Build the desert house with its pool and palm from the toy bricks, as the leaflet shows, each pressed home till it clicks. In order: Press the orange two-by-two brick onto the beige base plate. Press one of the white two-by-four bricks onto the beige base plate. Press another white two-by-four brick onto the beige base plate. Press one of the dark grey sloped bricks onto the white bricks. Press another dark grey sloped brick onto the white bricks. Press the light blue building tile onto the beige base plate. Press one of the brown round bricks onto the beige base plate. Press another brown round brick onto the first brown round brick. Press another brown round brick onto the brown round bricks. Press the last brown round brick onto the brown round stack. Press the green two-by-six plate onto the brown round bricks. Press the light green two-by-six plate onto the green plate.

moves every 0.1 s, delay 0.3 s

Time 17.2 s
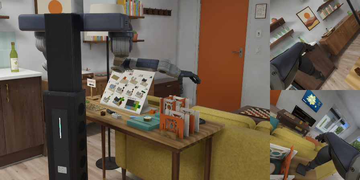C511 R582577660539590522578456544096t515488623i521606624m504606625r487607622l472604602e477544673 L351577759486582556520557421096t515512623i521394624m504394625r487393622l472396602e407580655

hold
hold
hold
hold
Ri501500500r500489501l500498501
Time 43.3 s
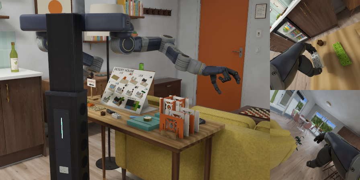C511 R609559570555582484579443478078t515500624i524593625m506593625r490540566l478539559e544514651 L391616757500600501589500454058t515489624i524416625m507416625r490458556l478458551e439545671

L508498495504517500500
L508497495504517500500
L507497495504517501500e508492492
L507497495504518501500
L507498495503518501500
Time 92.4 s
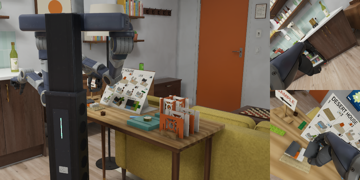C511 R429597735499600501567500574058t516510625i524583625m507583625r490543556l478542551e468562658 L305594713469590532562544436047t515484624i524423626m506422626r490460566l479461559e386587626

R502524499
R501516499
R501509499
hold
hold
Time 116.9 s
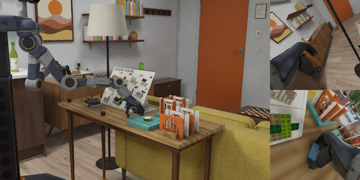C511 R501628676497600500599503486042t515507619i515585617m506543574r490540566l479539560e405569644 L355594847510590543478544413047t515484624i524423626m506422626r490460566l479461559e323587732

Rt500504503i501496504m500500498r500500498l500500498
Rt500505502i501493499m500500497
R499500499t500506497r500500497l500500498
R499498499t500506496m500500498l500501498
R499493499
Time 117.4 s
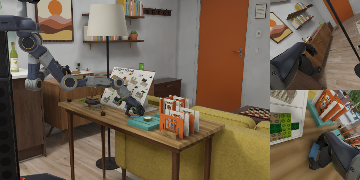C511 R501628676498600500599503486036t515512614i515581614m506544573r490540565l479539559e405569644 L354594847511590543478545413047t515484624i524423626m506422626r490460566l479461559e323587732

R499488499
R499485499t500507498i500492498m500500498r500501499l501500499
R499484499
R499485499t501509499i501491498m500500498r500501498l500500499
R499487500
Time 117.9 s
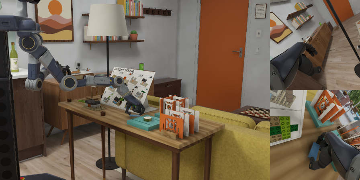C511 R501625676497600500599503486035t515512611i516581612m506544571r490540563l478540556e405570644 L355594847511590543478544413047t515484624i524423626m506422626r490460566l479461559e323587732

R499491500t500511498i502489497m500500498r500500498l500500499
hold
Rt500512498i502488497r500501498l500501498
hold
Rt500514497i501486496m500501499
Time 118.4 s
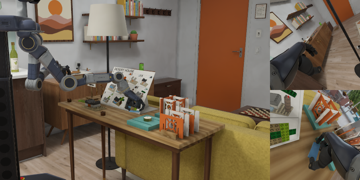C511 R501619676497600500599503486035t516512611i516581611m506544568r490541560l478540555e405570643 L355594847510590543478544413047t515484624i524423626m506422626r490460566l479461559e323587732

R494498500501501497500
R487496502502502493500t500516497i501485495m500501498r500500499l501500499e483514491
R479496504503504489500
R474495507505504487500t500517497i502483495m500500498r500501498
R469495509506505485500
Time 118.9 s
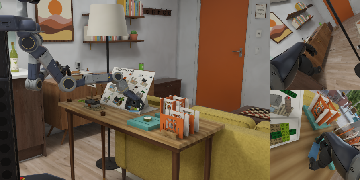C511 R499618676500600501599500485036t516512611i515581611m506545566r490542559l478541553e404571643 L355594847510590543478544413047t515484624i524423626m506422626r490460566l479461559e323587732

R467495511507505484500t501519496i503482495l500501499
R465495514508505484500
R463496516509506485500
R459496519511506486500
R456497522512506488500
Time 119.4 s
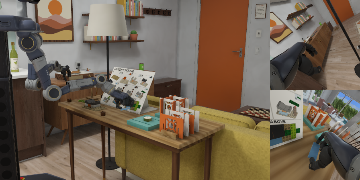C511 R485615681527596511594476475036t515512612i515581611m506545564r490543557l479542552e383583638 L354594847511590543478545413047t515484624i524423626m506422626r490460566l479461559e323587732

R453497524513506492500
R453497525513506496500
R454497526511505501500t500519496m500500499r499500499l500500499
R455498527509505506500
R455498528507505511500
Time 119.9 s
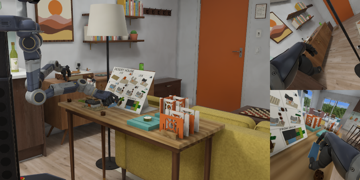C511 R462613693548584526584465458036t515512612i516581611m506545564r490543557l478542551e361587636 L354594847511590543478544413047t515484624i524423626m506422626r490460566l479461559e323587732

R456498529504505515500
R457499528501505517500
R459500528498505518500
R462501527494506518500
R464502527491506517500
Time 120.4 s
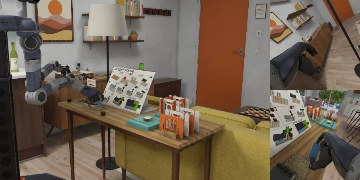C511 R438612709537587533583485446036t515512612i516581611m506545563r490543556l478542551e361587636 L355594847510590543478544413047t515484624i524423626m506422626r490460566l479461559e323587732

R464505526489506515500
R467509524489506513500
R478517516491504510500
R490523507495502506500
R497520501
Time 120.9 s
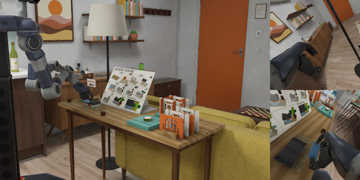C511 R417614723514597517577500437036t515512612i516581611m506545563r490543556l478542551e377583653 L355594847510590543478544413047t515484624i524423626m506422626r490460566l479461559e323587732

R499514499
R499507499
R499502499
hold
hold
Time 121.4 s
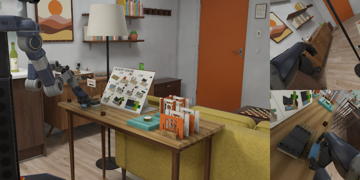C511 R412624726508599511575501434036t515512612i516581611m506545563r490543556l478542551e379580661 L355594847511590543478545413047t515484624i524423626m506422626r490460566l479461559e323587732

R503499502
R506499505500501500500
R506499506501502500500
R506499506501502499500
R506499506
R505500506501501500500
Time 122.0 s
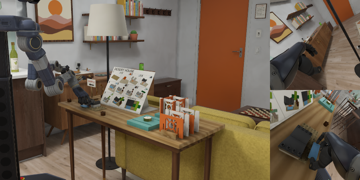C511 R413624726508599511575501434036t515512612i516581611m506545563r490543556l478542551e379579662 L354594847511590543478544413047t515484624i524423626m506422626r490460566l479461559e323587732

R503500503501501500500
R501501500t502519496i502482494
hold
hold
hold
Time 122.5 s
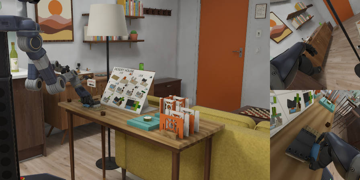C511 R416624730508599512573502432036t515512612i516581611m506545563r490543556l478542551e381577666 L355594847511590543478544413047t515484624i524423626m506422626r490460566l479461559e323587732

hold
R500500500499500501500
R500501500
R500502500
R500502500
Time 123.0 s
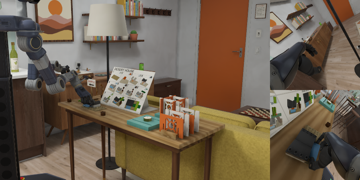C511 R417624730509599512573502432036t516512612i515581611m506545563r490543556l478542551e381577666 L354594847511590543478544413047t515484624i524423626m506422626r490460566l479461559e323587732

R500502500
R500502499
R499502499
R499504499
R499505499
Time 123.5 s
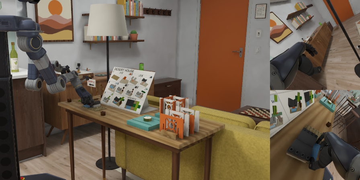C511 R417626731508599511573502432036t516512612i515581611m506545563r490543556l478542551e381577667 L355594847511590543478544413047t515484624i524423626m506422626r490460566l479461559e323587732

R499505499
hold
hold
R500502498t500509499i501490498
R499500498t500500501i500499500
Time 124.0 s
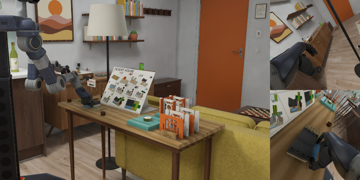C511 R417626731508599511573502432036t515512611i515581611m506545563r490543556l478542551e381577667 L354594847511590543478544413047t515484624i524423626m506422626r490460566l479461559e323587732

R499500499t500499503i500502503
Rt500497505i500503505
R499499498t499496506i500504506
Rt500494509i500504509m500499503r500499502l500499501
R500499499t500494507i500503508m500500506r501497503l501497503
R499499499i500505506m500500506r500498506l500499504
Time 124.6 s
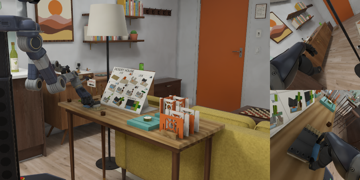C511 R417626731508599511573502432039t515510614i515583614m506545563r490543556l478542551e381577667 L355594847511590543478544413047t515484624i524423626m506422626r490460566l479461559e323587732

R499495499i501506503m500500506r500499504l501499503
R501489497t499502499i501506502m500499505l501499506
R505487493498501497500i500501499m500499504r500500502
R507491488495502494500i500498498r500500502e506498499
R509494486494502493500r500500502
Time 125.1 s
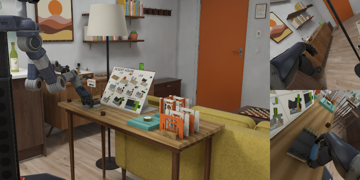C511 R417623731508599510573501432048t515503623i515589624m506544570r490540561l478540554e381577667 L354594847511590543478544413047t515484624i524423626m506422626r490460566l479461559e323587732

R511497486493502493500r500500502
R508499489495502495500r500500502
R505501493497501497500r500500502
R502503496498501498500
R500504498
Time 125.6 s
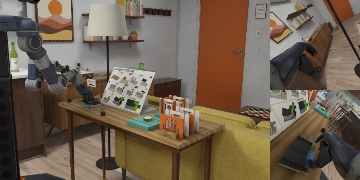C511 R422619725517598501571489430045t514506622i516588623m506543574r490540564l479539559e383576667 L354594847511590543478544413047t515484624i524423626m506422626r490460566l479461559e323587732

R499506499
R499508499
R499510499t501499500
R499513498
R499515498t501497500
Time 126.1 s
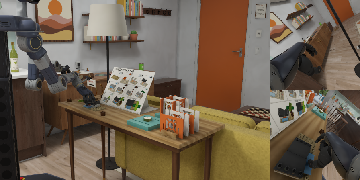C511 R423621724521598498569484430045t514506622i516588623m506543574r490540566l479539559e383576667 L354594847511590543478544413047t515484624i524423626m506422626r490460566l479461559e323587732

R499517498t501496500
R499520497
R499522496t502493501
R499522496497500499500
R500520495
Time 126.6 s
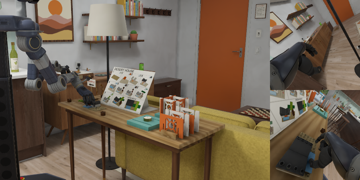C511 R423622725520598500570486430041t512510620i516588623m506543574r490540566l479539559e383576667 L354594847511590543478545413047t515484624i524423626m506422626r490460566l479461559e323587732

R501514494t503492502
R501507494t504492502
R501500495
R501492496
R500484497t503497501
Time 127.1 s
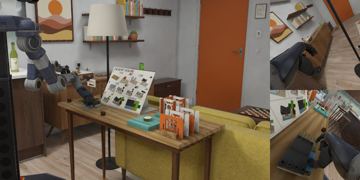C511 R422623725519598502570488430040t513511618i516588623m506543574r490540566l479539559e383576667 L354594847511590543478545413047t515484624i524423626m506422626r490460566l479461559e323587732

R499480498t500499501
R499487499t499501501
hold
hold
Rt498500500
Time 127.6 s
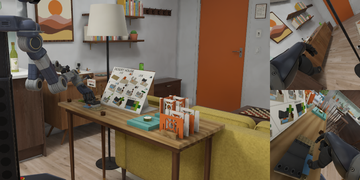C511 R423617724520598499570485430046t516505621i516588623m506543574r490540566l479539559e383576666 L355594847510590543478544413047t515484624i524423626m506422626r490460566l479461559e323587732

R500498498t500499502i499501502 L500499498
R505492495502500499500 L506493496500503501500
R511485490503500498500i500500501 L513487493501507503500
R516478482504499497500 L522482489502510503500
R519474473505499495500 L529480485503513503500
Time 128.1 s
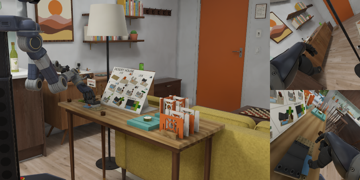C511 R423616724520598498570484430046t514505622i515589623m506543574r490540566l479539559e384576667 L355594847511590543478544413047t515484624i524423626m506422626r490460566l479461559e323587732

R519473464506500494500 L534479482504516502500
R517474458506500494500 L536480481505517501500
R514477455505500493500 L537483481506517500500
R512479453503500493500 L538486481506517499500
R510482451502500493500 L540489481506517499500
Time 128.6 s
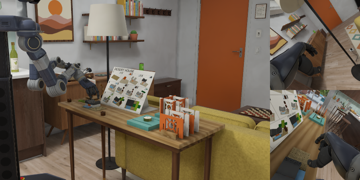C511 R433604713527596507569486429046t515505623i515589624m506543574r490540566l479539559e384580655 L368585841515588544458546422047t515484624i524423626m506422626r490460566l479461559e327587733

R509484450501500492500 L540491481505517499500
R507485450499500493500 L542494480504518499500
R505486449498501493500 L543496480503518500500
R504487449497502493500 L543500481502517503500
R504488449496502494500 L542504481501517505500
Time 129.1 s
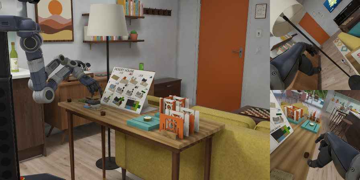C511 R440593687538591513568482429046t515505623i515589624m506543574r490540566l479539559e368587638 L390578831530583546437554444047t515484624i524423626m506422626r490460566l479461559e329587734

R503490449495501496500 L540508483499516507500
R502490449493502496500 L537511485497515509500
R501491449492502497500 L533515486496514510500
R501492449492502499500e475494508 L528518488495513511500e531490508
R500492448492503500500 L523520491494512511500e530489509
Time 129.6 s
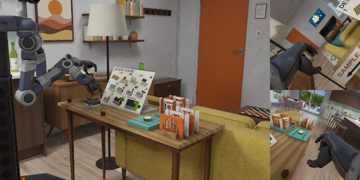C511 R443586659547588507564471429046t515505623i515589624m506543574r490540566l479539559e345586633 L414579821538585537419550469047t515484624i524423626m506422626r490460566l479461559e343586737

R499492448491503500500 L520522493493511512500
R498493449491502501500 L516524494493511512500
R498493449492502503500 L512524496493511512500
R498493448492503504500 L508524498492510512500
R497495448492503504500 L507524499491510511500
